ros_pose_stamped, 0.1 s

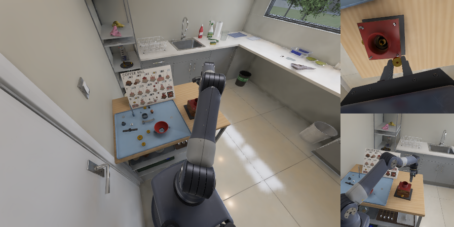R 580 -379 144, -1 0 -100, 100 6 -1, 24. Base. Camera 13 123 748, 60 -24 -77, -38 -93 0
pose: {position: {x: 0.5804, y: -0.3793, z: 0.1444}, orientation: {x: -0.685, y: -0.729, z: 0.004, w: 0.004}}
gripper: {position: 0.0241}
base: {forward: 0.0000, left: 0.0000, turn_left: 0.000}

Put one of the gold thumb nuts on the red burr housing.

pose: {position: {x: 0.5804, y: -0.3792, z: 0.1445}, orientation: {x: -0.685, y: -0.729, z: 0.004, w: 0.004}}
gripper: {position: 0.0127}
base: {forward: 0.0000, left: -0.0002, turn_left: 0.000}
